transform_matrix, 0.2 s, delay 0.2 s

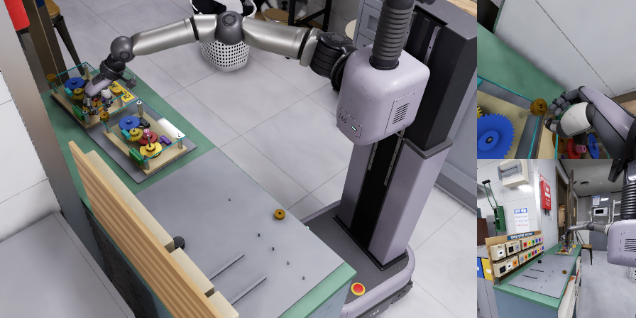R 625 -488 89, 0 0 -100, 98 -22 0, 13, tips 13 28 103, 19 53 105, 5 54 104, -9 34 54. Base. Camera 845 648 1054, -35 -58 -74, -85 52 0
matrix: 0.219 0.976 0.003 0.625 0.976 -0.219 -0.002 -0.488 -0.002 0.003 -1.000 0.089; gripper: 0.013; thumb: 0.013 0.028 0.103; index: 0.019 0.053 0.105; middle: 0.005 0.054 0.104; ring: -0.009 0.034 0.054
base: 0.000 0.000 0.000

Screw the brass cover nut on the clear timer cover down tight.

matrix: 0.221 0.975 0.001 0.637 0.975 -0.221 0.000 -0.439 0.000 0.001 -1.000 0.089; gripper: 0.022; thumb: 0.013 0.022 0.105; index: 0.020 0.057 0.106; middle: 0.005 0.057 0.106; ring: -0.009 0.034 0.055
base: 0.000 0.000 -0.001
